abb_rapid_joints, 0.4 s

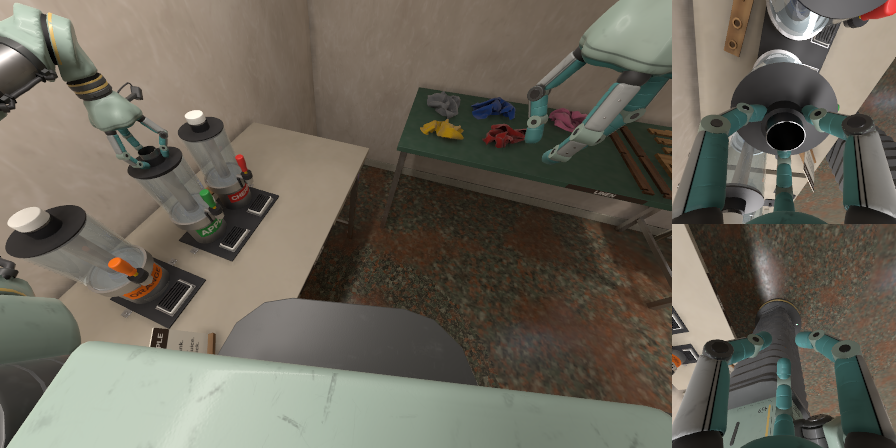R joints 126 50 -87 109 -112 142 -25, 384 -251 1352, 0 0 -100, -82 -58 0, 32, tips 0 -24 147, 21 12 146, -21 12 146. L joints 104 59 -100 60 -121 118 -97, 527 527 1164, -1 -7 -100, 53 -85 5, 44, tips 0 31 146, 26 -15 147, -26 -14 146. Torso joints 501. Base. Camera 99 8 1527, 58 6 -81, 10 -100 0
T_ROB_R: MoveAbsJ [125.7,49.6,-86.6,108.7,-112.4,142.0,-25.0], vmax, fine, tool0;
T_ROB_R: g_MoveTo 32.0;
T_ROB_R: Set_thumb [0.0,-24.5,146.7];
T_ROB_R: Set_index [20.5,11.9,146.4];
T_ROB_R: Set_middle [-20.6,11.9,146.3];
T_ROB_L: MoveAbsJ [104.2,59.1,-100.0,59.9,-120.9,118.3,-97.5], vmax, fine, tool0;
T_ROB_L: g_MoveTo 44.3;
T_ROB_L: Set_thumb [0.0,30.8,146.0];
T_ROB_L: Set_index [26.5,-14.8,146.6];
T_ROB_L: Set_middle [-25.6,-14.4,146.0];
Set_torso [501.1];
Set_base [0.0,0.0,0.0];

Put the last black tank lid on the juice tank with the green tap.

T_ROB_R: MoveAbsJ [125.7,49.6,-86.5,108.8,-112.3,142.0,-24.9], vmax, fine, tool0;
T_ROB_R: g_MoveTo 31.9;
T_ROB_R: Set_index [20.8,12.0,146.5];
T_ROB_R: Set_middle [-20.0,12.8,145.8];
T_ROB_L: MoveAbsJ [104.0,59.4,-100.0,61.5,-121.8,117.3,-95.9], vmax, fine, tool0;
T_ROB_L: g_MoveTo 29.4;
T_ROB_L: Set_thumb [0.0,14.0,140.1];
T_ROB_L: Set_index [6.0,-2.8,137.7];
T_ROB_L: Set_middle [-7.5,-2.4,138.0];
